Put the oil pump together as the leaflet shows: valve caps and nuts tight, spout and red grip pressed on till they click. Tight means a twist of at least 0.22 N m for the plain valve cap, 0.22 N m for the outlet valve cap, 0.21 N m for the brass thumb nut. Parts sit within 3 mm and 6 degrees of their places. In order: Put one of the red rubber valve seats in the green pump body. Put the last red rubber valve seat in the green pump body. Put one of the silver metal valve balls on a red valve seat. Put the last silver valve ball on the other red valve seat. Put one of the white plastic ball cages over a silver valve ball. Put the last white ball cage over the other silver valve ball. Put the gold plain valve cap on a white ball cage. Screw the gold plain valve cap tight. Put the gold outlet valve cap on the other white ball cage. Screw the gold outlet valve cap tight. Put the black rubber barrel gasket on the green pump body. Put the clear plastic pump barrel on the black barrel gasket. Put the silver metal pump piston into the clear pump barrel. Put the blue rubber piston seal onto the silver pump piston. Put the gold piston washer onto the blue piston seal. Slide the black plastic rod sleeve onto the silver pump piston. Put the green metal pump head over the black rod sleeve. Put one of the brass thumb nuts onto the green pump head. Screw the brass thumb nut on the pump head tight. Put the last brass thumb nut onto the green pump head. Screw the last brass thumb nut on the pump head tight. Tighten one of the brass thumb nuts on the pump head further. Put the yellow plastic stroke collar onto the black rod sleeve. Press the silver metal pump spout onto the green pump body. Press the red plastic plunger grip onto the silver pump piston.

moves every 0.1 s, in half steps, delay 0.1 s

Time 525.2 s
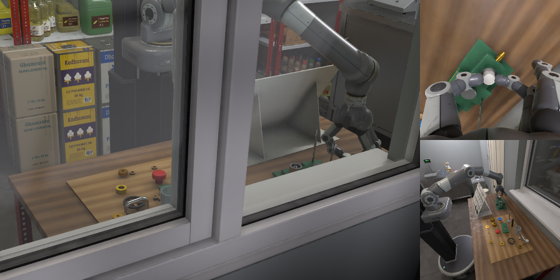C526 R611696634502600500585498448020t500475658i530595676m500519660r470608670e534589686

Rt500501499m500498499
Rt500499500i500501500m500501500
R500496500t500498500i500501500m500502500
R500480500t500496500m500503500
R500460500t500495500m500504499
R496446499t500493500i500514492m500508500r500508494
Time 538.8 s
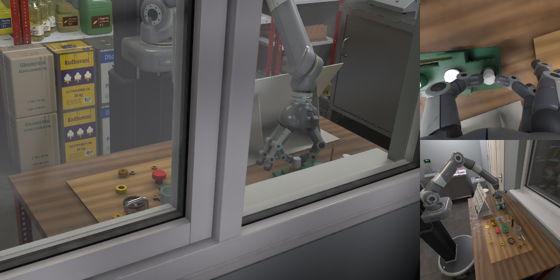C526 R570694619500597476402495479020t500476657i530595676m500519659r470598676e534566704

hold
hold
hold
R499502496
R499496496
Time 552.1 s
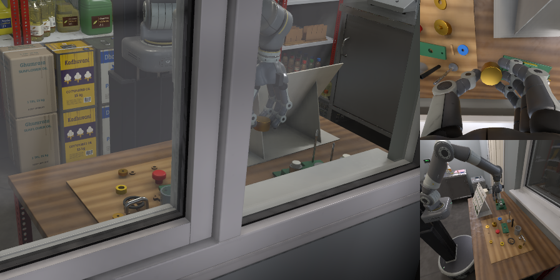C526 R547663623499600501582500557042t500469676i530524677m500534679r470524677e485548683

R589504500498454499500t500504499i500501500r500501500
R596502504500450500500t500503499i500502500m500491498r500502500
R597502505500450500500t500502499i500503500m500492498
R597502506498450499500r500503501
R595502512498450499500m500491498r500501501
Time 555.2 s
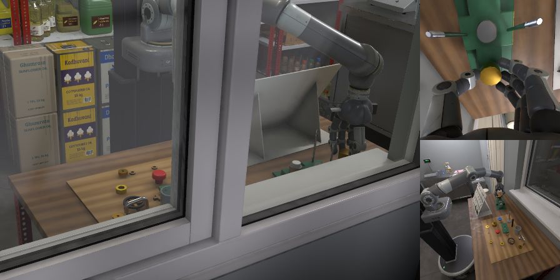C526 R611690634499600500480500598042t500468676i530525677m500533679r470525677e528593678

R499500497t500506499m500491498
R499502497
R498504499
R500504500
R500504500t500505499i500501500r500501500
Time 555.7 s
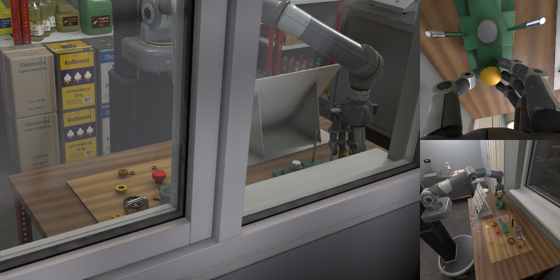C526 R611691633499600500480500598042t500468676i530525677m500534679r470525677e528594678

R500502500m500491498
Rt500504499
R500502500
hold
Rt500505499m500490498
R500502500500524500500
R498504499500564500500t500506499e510490514
R498502499498590499500
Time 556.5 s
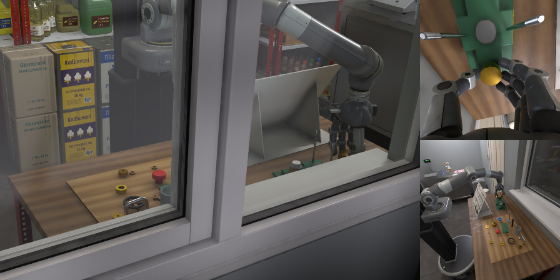C526 R611692633499600500494499600042t500468676i530526677m500534678r470526677e529593679

R498502499498600499500m500491498
R498502499500602500500t500505499
R498502499500600500500
R500502500500600500500
R500502500500600500500
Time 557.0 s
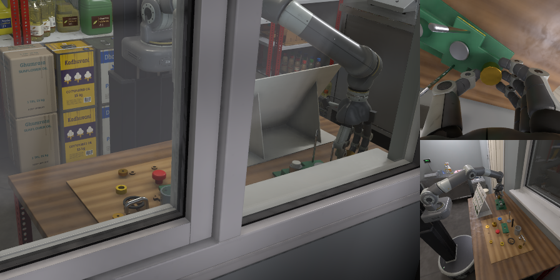C526 R610692634500600500578500563042t500468676i530526677m500534678r470526677e531590682

R500502500500600500500
R499502502500600500500
R499500502500600500500
R500500500500600500500
R500502500500600500500
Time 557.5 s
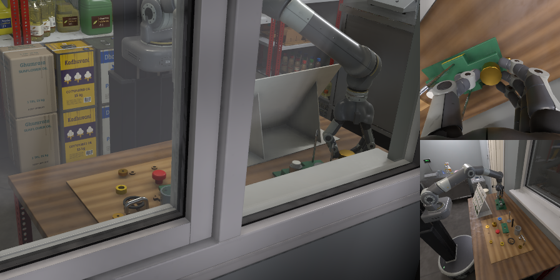C526 R610692634500600501598500482042t500468676i530526677m500533678r470526677e533589685

R499502502500600500500
R500502500500600500500
R500502500500600500500
R500500500498602499500
R500500500498606499500
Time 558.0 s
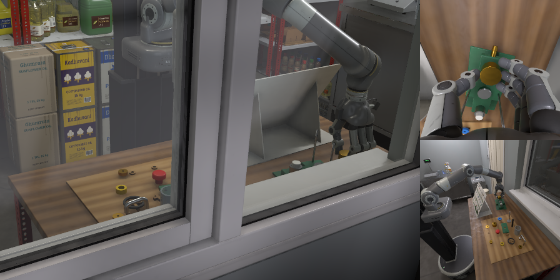C526 R611692634501600500532500405042t500468676i530526677m500533678r470526677e536587690

R502500501500606500500
R503502499500604500500
R501502498500604500500
R500500500500604500500
R501500498500606500500
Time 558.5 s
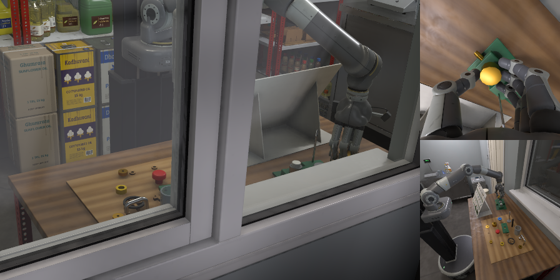C526 R611692634500600500437500423042t500468676i530526677m500533678r470526677e540588695

R501500498500606500500
R501500498498604499500
R501500498498604499500
R501500498500604500500
R501500498500604500500
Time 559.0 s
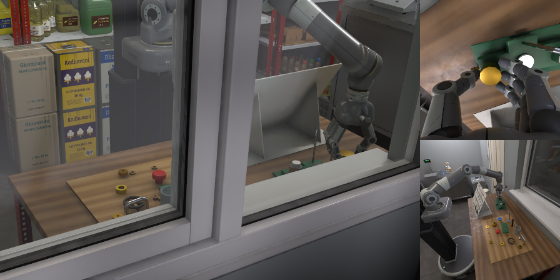C526 R611692634500600499401500512042t500468676i530526677m500533678r470526677e544591699

R499500497500602500500
R499500497500570500500
R501500498500526500500
hold
hold
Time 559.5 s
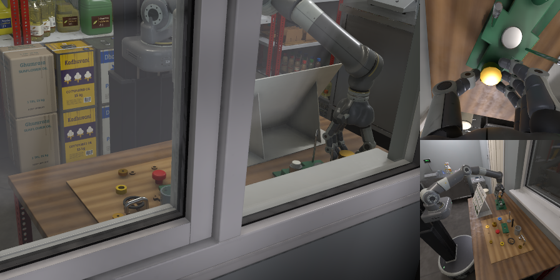C526 R611692634500600500426500567042t500468676i530526677m500534678r470526677e546593701

R500502500t500503499m500495499
Rt500501500m500499500
Rt500499500i500501500m500501500r500501500
R500502500500492500500t500497500i500503500m500502500r500503500
R498502499500454500500t500496500i500505500m500503500r500505500
R497500501500414500500t500493500i500509500m500506500r500508500
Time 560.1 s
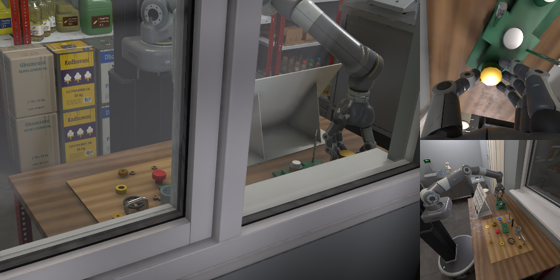C526 R611692634499600500416500555047t500466676i530528677m500536679r470528677e545592701

R497498501500398500500i500508501r500508501
R500496500500396500500i500506501m500502500r500506501
R500498500500396500500m500498500r500504501
R498500499500396500500i500502500
R497500501502396501500
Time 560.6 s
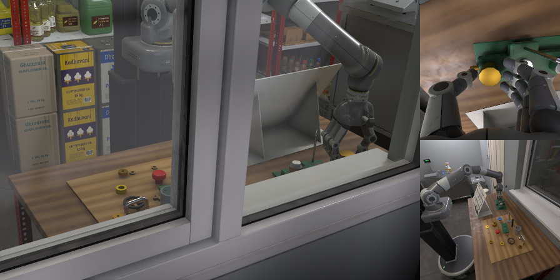C526 R611692634500600499408500460055t500460676i530536678m500539679r470537678e542589697

R498498499502396501500
R500498500500396500500
R500498500500396500500
R499500502502396501500
R498502499500396500500
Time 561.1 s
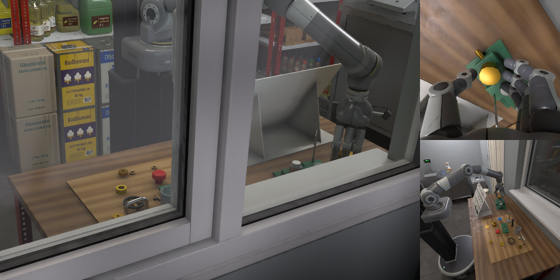C526 R611692634500600500485500401055t500460676i530537678m500538679r470537678e538588692

R500502500500396500500
R500498500500394500500
R500500500500394500500
R498500499500396500500
R499500502500398500500
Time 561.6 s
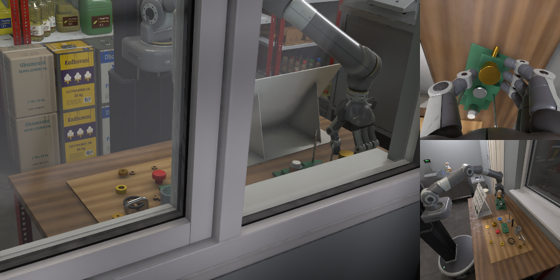C526 R611692634500600500576499435055t500460676i530537678m500538679r470537678e535588688

R500500500499400502500
R500500500499400502500
R500500500500402500500
R498500499502402501500
R498500499500400500500
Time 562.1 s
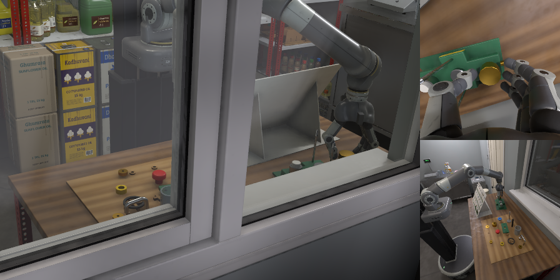C526 R611692634500600500597500525055t500460676i530537678m500538679r470537678e532589684

R500500500500400500500
R502498501500402500500
R500500500500402500500
R500500500500400500500
R500500500499400502500
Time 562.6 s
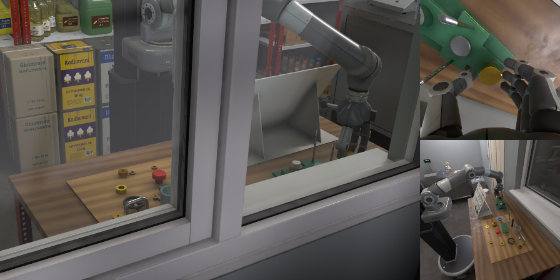C526 R611692634500600500535500594055t500460676i530537678m500538679r470537678e530590681

R498500499499402502500e488510486
R500500500500420500500e482512479
R501500498501460498500
R500500500500490500500
hold
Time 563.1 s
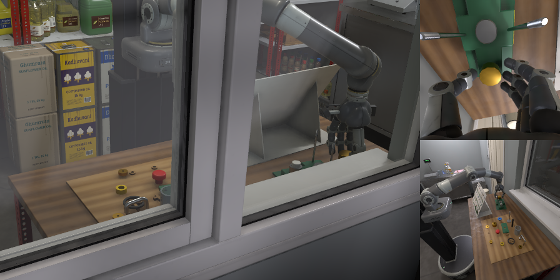C526 R611692634500600500480500598055t500460676i530537678m500538679r470537678e528592678

hold
Rt500506500i500495500m500494500r500495500
hold
R500498500500502500500i500495500m500494499r500495500
R500498500500508500500t500506499i500495500m500494499r500495500
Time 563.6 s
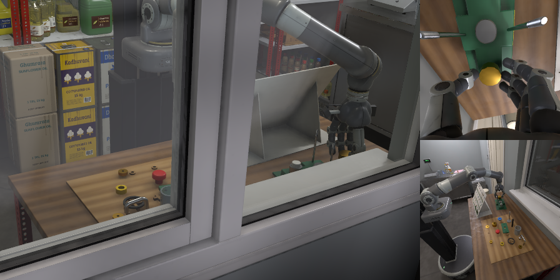C526 R611692634500600500480500598045t500465676i530533678m500533679r470533678e528592678

R500500500500544500500t500503499i500499500m500498499r500499500
R500500500500582500500t500509497i500497499m500495499r500497499e511490516
R500500500500596500500t500514496i500495498m500492498r500495498
R500498500500600500500t500515496i500494499m500490498r500494499
R502498501499600497500t500515496i500495499m500489498r500494499
